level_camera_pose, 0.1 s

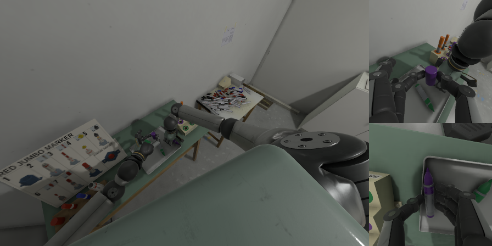R -85 774 403, -5 99 10, -58 5 -81, 22, tips 0 -22 144, 23 19 147, 0 18 146, -23 16 146. L -173 604 333, 21 41 89, 98 -11 -18, 18, tips 0 19 145, 23 -77 145, 0 -16 146, -23 -77 145. Base. Camera 806, 0 82 57, 100 0 0
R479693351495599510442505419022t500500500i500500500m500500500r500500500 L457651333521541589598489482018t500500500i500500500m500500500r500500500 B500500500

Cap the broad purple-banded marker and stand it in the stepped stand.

R479694350495599510442505419025t500500501i500502500m500503501r500505501 L457651333521541589598489482003t500487495m500521491
